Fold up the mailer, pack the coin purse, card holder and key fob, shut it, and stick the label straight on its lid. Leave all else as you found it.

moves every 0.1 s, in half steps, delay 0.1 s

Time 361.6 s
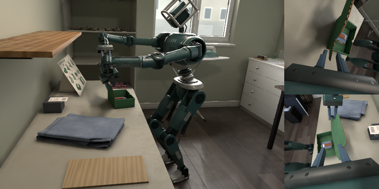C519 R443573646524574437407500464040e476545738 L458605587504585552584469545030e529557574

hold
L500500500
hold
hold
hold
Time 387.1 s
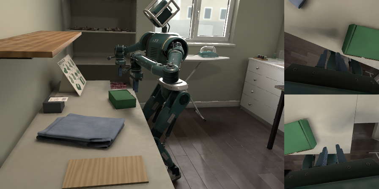C519 R462609681500600500464500593028e461572754 L498610588500600500465500594028e545565530

L449500502491528509500
L399502504480556518500
L378502508475568521500
L378502506475568521500
L379500504475568521500
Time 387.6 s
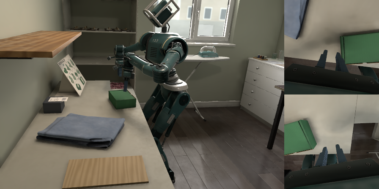C519 R462609681500600500464500593028e461572754 L471611589481597487514516598028e529567536

L376500505475570521500e447486524
L376500505477570523500e457484521
L376500505477568523500e463488520
L379502504477568523500e468490518
L378502506475570523500
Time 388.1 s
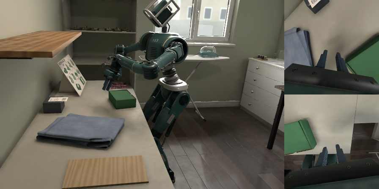C519 R462609681500600500464500593028e461572754 L439611590454588487562542566028e517564542

L376500505475570523500
L378500506477570521500
L379500504477568521500
L380502506477568523500
L389500505479564522500
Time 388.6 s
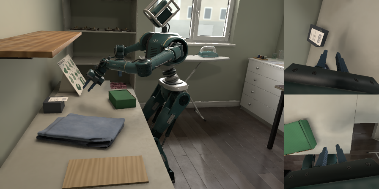C519 R462609681500600500464500593028e461572754 L409611591436577503576563515028e508563550

L397500504480560520500e455482543
L423498503486544516500e461484538
L462496499493520509500
L492500499
hold
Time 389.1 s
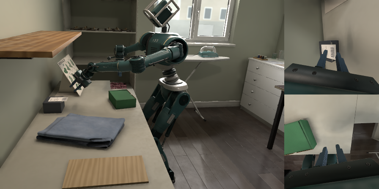C519 R462609681500600500464500593028e461572754 L394611592431571515569571484028e501560557

hold
hold
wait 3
L502516496505500525500
L507530495510500548500e556576468
L510536497515502556500e572626487
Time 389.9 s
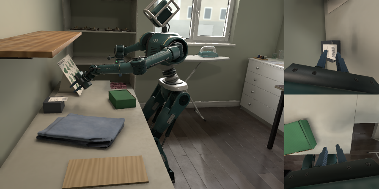C519 R462609681500600500464500593028e461572754 L394615591420558517556582487028e506568553

L508530497515502558500
L507534493513500558500
L499536490512500554500
L489542491507498539500
L473542491504498519500
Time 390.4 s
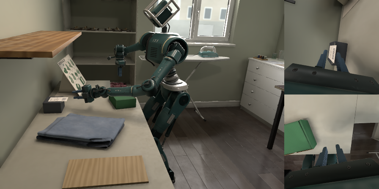C519 R462609681500600500464500593028e461572754 L393625589403512522511599497028e520600567

L468530494
L480512498
hold
hold
hold
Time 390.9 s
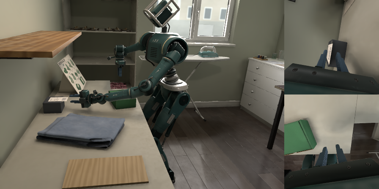C519 R462609681500600500464500593028e461572754 L390627589403511522510599498028e515599572

L473502493
L451504486500500500472
L461500489
L486500496500500500500
hold
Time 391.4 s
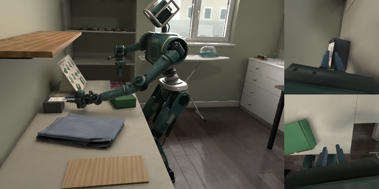C519 R462609681500600500464500593028e461572754 L383628587403510522510599498006e506593577

hold
L500504498
hold
hold
L504464498
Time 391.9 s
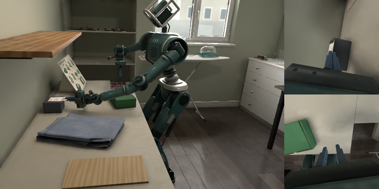C519 R462609681500600500464500593028e461572754 L383627587403509522509600498000e506593578

L510422499
L522404505
L529412514
L543440529500496500500
L563468544500494500500
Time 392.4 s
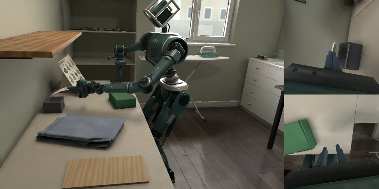C519 R462609681500600500464500593028e461572754 L389607590403511521511599498000e516594563

L578488552500492502500
L582494556500492502500
L584498558500490502500
L586498559500490502500e576564557
L586500559500492500500e575556563
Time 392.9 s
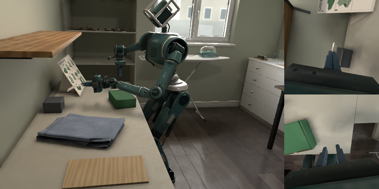C519 R462609681500600500464500593028e461572754 L412605605401511513511599498000e536611572

L586500559500492500500e575548565
L583500560500490502500e574540569
L583500560500490502500e576534574
L585500561502492502500e579526578
L582500556502492500500e576518570
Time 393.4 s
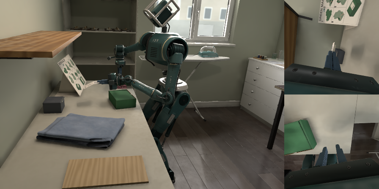C519 R462609681500600500464500593028e461572754 L437606622401510504510599500000e556621590

L552500536500494500500e547506542
L518500514e516502514
Le502500502
hold
hold
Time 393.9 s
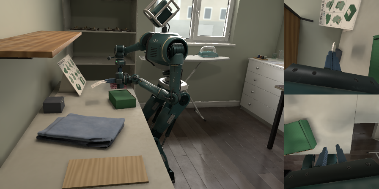C519 R462609681500600500464500593028e461572754 L441605625401510502510599500000e562622595

hold
Le497500494
Le492498481
hold
hold
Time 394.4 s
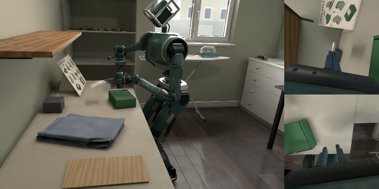C519 R462609681500600500464500593028e461572754 L441605625401510502510599500000e561621593

hold
B496500500
B486500501
B471501503
B457501504
B447502505
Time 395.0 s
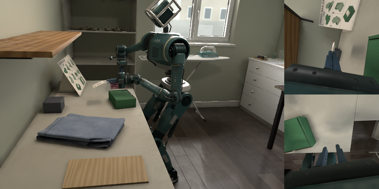C519 R470609683500600500463500593028e471572757 L449606627401511502511599500000e572621596

B443502505
B445502505
B451501505
B463501504
B478500502
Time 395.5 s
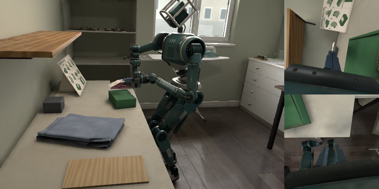C519 R498609692500600500462500592028e495572764 L479605635401510500510599500000e599621606

hold
hold
hold
hold
hold
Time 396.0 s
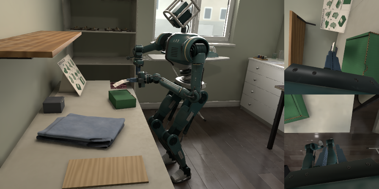C519 R499609692500600500462500592028e496572765 L480606636401510499510599500000e600621607

hold
R470502478494472503472 L498518504
R441506459487442507500 L495534505
R427508451483432506500 L496528503
R430506449483430506500
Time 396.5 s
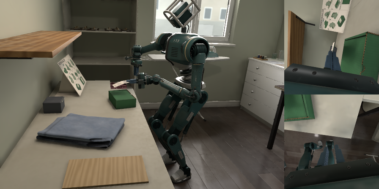C519 R489610685499600492434505575008e494572763 L479610636401510499510599500000e602622609

R428506449483430508500
R430506449483430508500
R429506451483432508500
R428506449483432508500
R428508449483430508500
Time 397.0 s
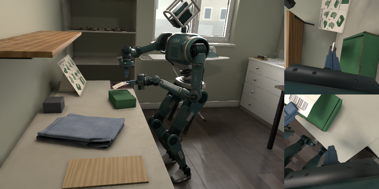C519 R472611673502598479404508525000e490573755 L479610636401510499510599500000e602622609

R430508449483430508500
R430508449483430508500
R435506454485436508500
R459504471489460507500
R485502488496486503500
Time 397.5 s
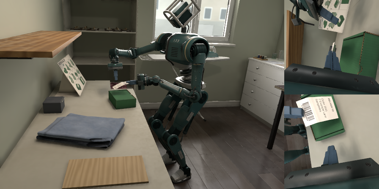C519 R454613660513594469407501464000e485573741 L479610636401511499511599500000e602622609

hold
R500500500
hold
hold
L498500500
hold
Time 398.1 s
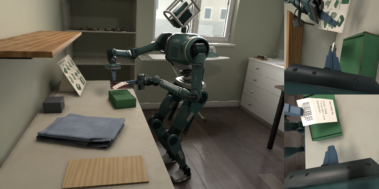C519 R454613660513594468407500462000e485573740 L479610636401510499510599500000e602622609

L498498498
hold
L500500500
hold
R502504482 L502524498500502500500
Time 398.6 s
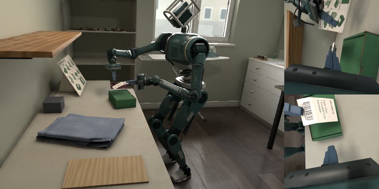C519 R454613660513594468407500462000e485573740 L479610636401510499510599500000e601622609

R510512449 L505564493e524500505
R515518423 L507578491500502500500e527500507
R516520417 L507558495e518498504
R516520419 L506536501e508498499
R515524421 L508530503e505500495
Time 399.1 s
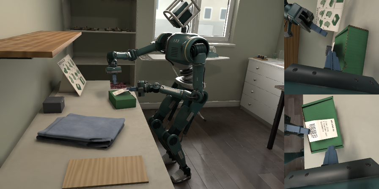C519 R457618642513594469407500462000e484575725 L480624635401510501510599500000e606621610

R519532428 L506524503e505500495
R522544434 Le502500498
R520544452 L500502500
R509534477
R500524496
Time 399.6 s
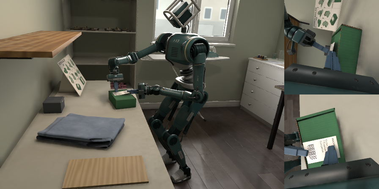C519 R461628627513594468407500462000e487579712 L481628635401510501510599500000e606622609

R500520502
R500516502
hold
hold
Le493498477
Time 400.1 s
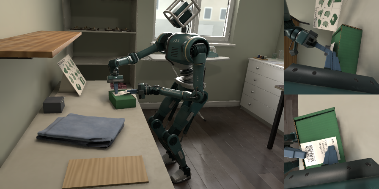C519 R461628627512594468407499462000e487579712 L481627635401510501510599500000e606621609

Le486496462
L500500500500500500513
L500498500e494498481
Le496498485
L500500500
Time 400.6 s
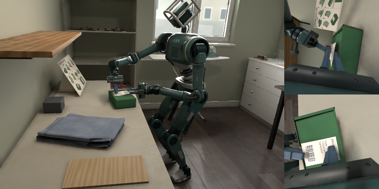C519 R461628627512594468407499462000e487579712 L481627635400510501510600500013e604621603

hold
hold
L506500501
L516500504
L521498509
